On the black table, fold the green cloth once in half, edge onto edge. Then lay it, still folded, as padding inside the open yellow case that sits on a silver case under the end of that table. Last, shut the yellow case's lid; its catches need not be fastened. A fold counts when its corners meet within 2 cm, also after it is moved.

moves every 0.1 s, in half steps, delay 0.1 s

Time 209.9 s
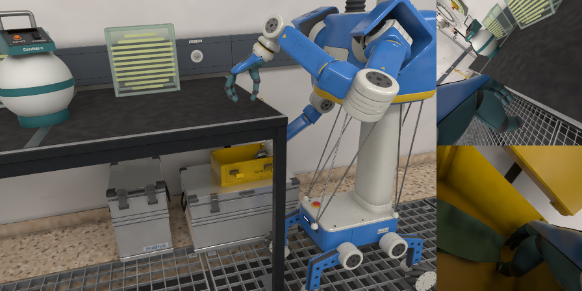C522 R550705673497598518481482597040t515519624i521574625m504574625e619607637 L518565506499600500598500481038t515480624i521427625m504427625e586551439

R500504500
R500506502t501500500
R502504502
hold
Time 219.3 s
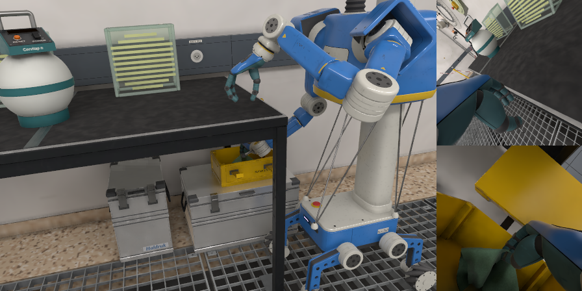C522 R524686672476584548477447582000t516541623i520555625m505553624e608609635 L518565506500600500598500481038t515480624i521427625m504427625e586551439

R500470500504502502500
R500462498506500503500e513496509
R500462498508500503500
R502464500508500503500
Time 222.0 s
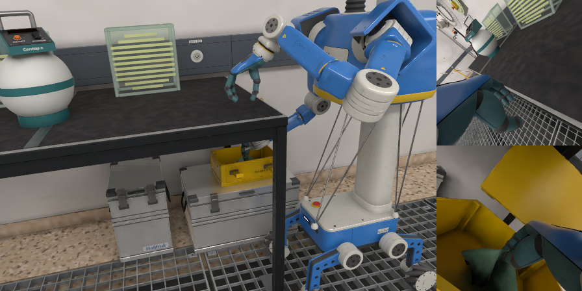C522 R526685662486595529475468591000t516541623i520555625m505553624e613608636 L518565506500600500598500481038t515480624i521427625m504427625e586551439

R504510483481500492500
R504508485485500494500
R503504490489502495500
R501500494494502497500
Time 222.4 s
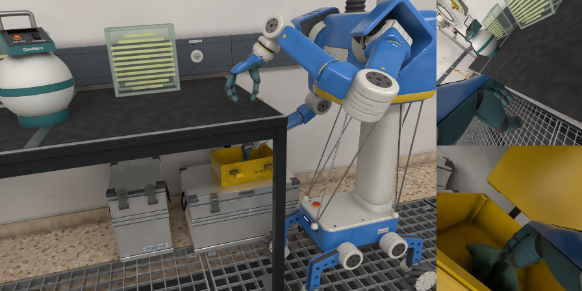C522 R527687658491598518474480594000t516541623i520555625m505552624e614608636 L518565506500600500598500481038t515480624i521427625m504427625e586551439

R500498498
hold
hold
hold
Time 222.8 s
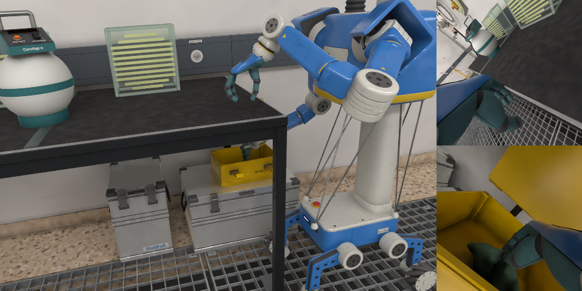C522 R527687658492598516474482595000t516541623i520555625m505552624e613608636 L518565506500600500598500481038t515480624i521427625m504427625e586551439

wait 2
R500480502504496500500
R496464502508490499500
R492454503510482499500
R490456503510478501500
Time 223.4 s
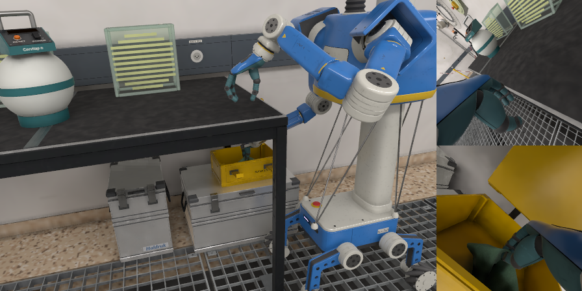C522 R527683658492598519470479593000t516541623i520555625m505552624e616607638 L518565506500600500598500481038t515480624i521427625m504427625e586551439

R490466503510474503500
R490478501511474505500e514486533
R490484501509474505500
R490484501509472505500
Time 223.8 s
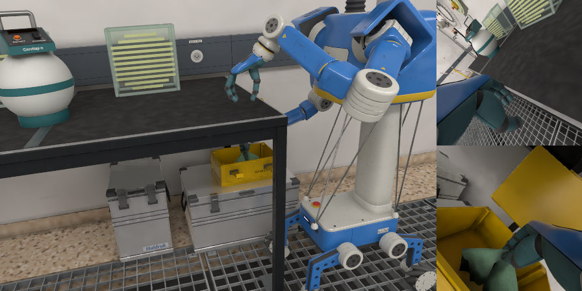C522 R524677659486596525454472584000t516541623i520555625m505552624e619604644 L518565506500600500598500481038t515480624i521427625m504427625e586551439

R490484501509472505500
R490484501509472507500
R488486501507472507500
R488488503507474509500
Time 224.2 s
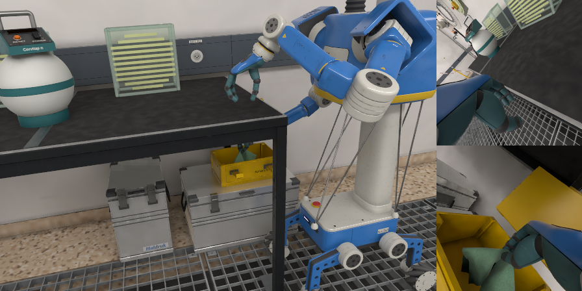C522 R522674659477594527440465572000t516541623i520554625m505552624e621601650 L518565506500600500598500481038t515480624i521427625m504427625e586551439

R484490502507474511500i500487495
R484496502509474511500
R482498504509474511500
R482498504507474511500t501515494
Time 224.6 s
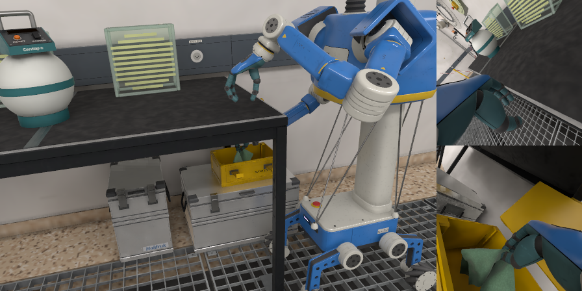C522 R518673659466590527430456557000t516541623i522554625m505552624e622599654 L518565506500600500598500481038t515480624i521427625m504427625e586551439

R482498504507474511500
R482496502508474513500e487488524
R480498502508476513500
R480500504508476515500
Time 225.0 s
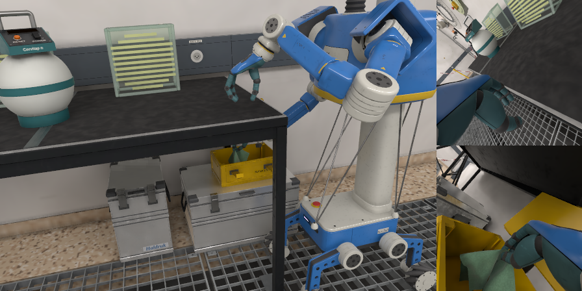C522 R513672660453585525425447541000t516541623i522554625m505552624e619597659 L518565506499600500598500481038t515480624i521427625m504427625e586551439

R482504504508478517500
R482506502508480519500
R480508502506482519500
R482508502506482519500
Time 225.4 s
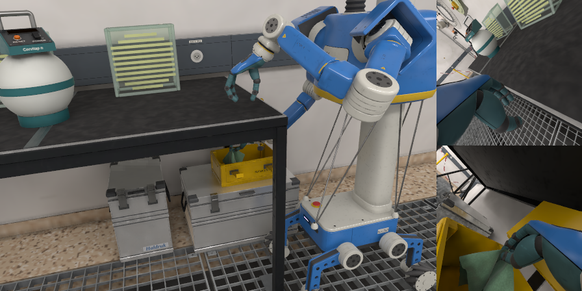C522 R509674660440577521427436526000t516541623i522554625m505552624e613596661 L518565506499600500598500481038t515480624i521427625m504427625e586551439

R486506502506486517500
R490502499503490512500
hold
hold
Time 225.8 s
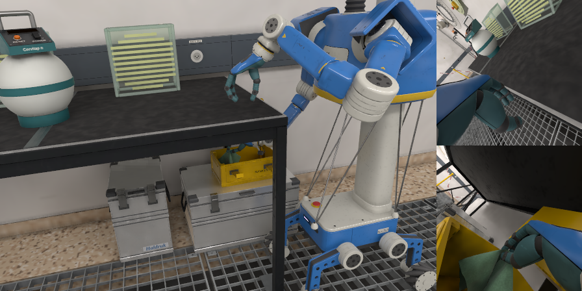C522 R506675660431570518432429517000t516541623i522554625m505552624e608597662 L517565506500600500598500481038t515480624i521427625m504427625e586551439

hold
hold
hold
R500496500
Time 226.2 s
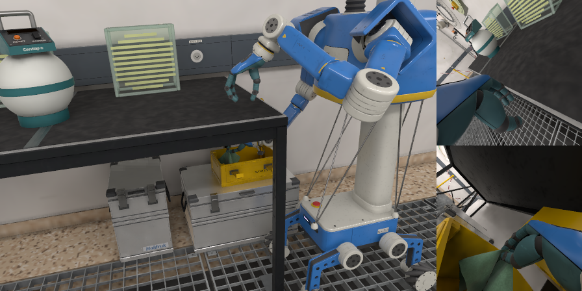C522 R506675660431570518432429517000t516541623i522554625m505552624e608597662 L518565506500600500598500481038t515480624i521427625m504427625e586551439

R500496500500500502500
hold
hold
hold
hold
